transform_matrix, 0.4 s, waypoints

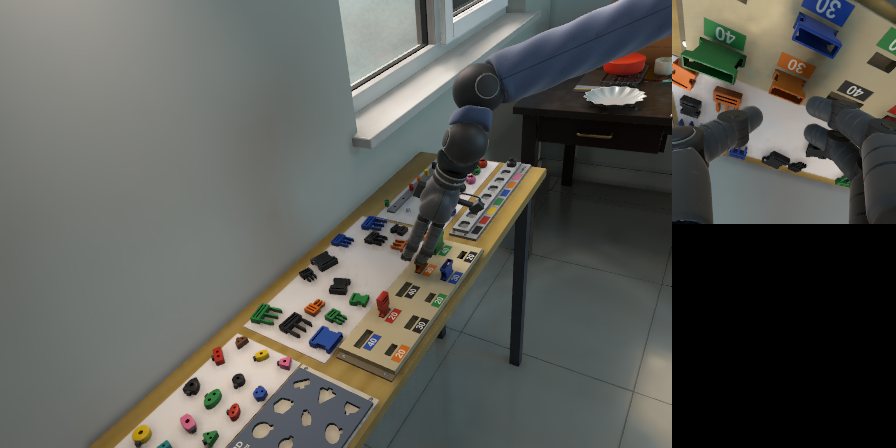R 714 -376 76, 41 5 -91, -28 96 -8, 42, tips 0 -33 177, 15 31 178, -15 32 178. Base. Camera 304 387 691, 53 -66 -53, -83 -54 -16
matrix: -0.869 -0.281 0.407 0.714 -0.288 0.957 0.046 -0.376 -0.403 -0.077 -0.912 0.076; gripper: 0.042; thumb: 0.000 -0.033 0.177; index: 0.015 0.031 0.178; middle: -0.015 0.032 0.178
base: 0.000 0.000 0.000

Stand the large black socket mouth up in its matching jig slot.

matrix: -0.701 -0.626 0.340 0.827 -0.495 0.772 0.400 -0.352 -0.513 0.112 -0.851 0.076; gripper: 0.050; thumb: 0.000 -0.037 0.177; index: 0.015 0.035 0.178; middle: -0.015 0.036 0.178
